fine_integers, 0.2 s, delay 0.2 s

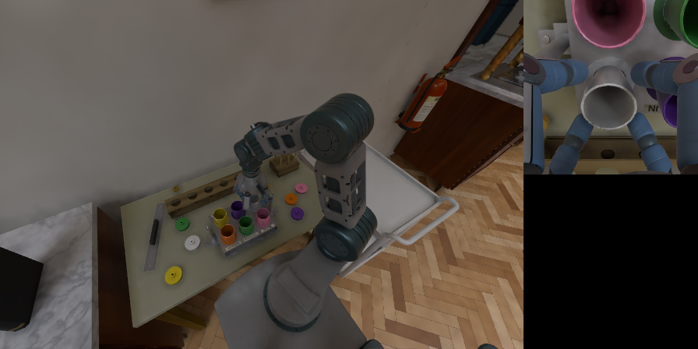R 405 -62 97, -2 0 -100, 72 69 -1, 58, tips 0 -40 158, 38 0 158, 0 37 158, -37 0 158. Base. Camera 8 125 752, 57 -32 -76, -49 -87 0
40526,-6223,9710,-12216,-28769,111,5846,0,-4041,15755,3767,0,15755,0,3705,15803,-3743,0,15755,0,0,0

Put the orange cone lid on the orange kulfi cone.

40524,-6223,10403,-12214,-28768,113,6449,0,-4130,15699,3830,0,15699,0,3881,15683,-3852,0,15699,-5,0,3
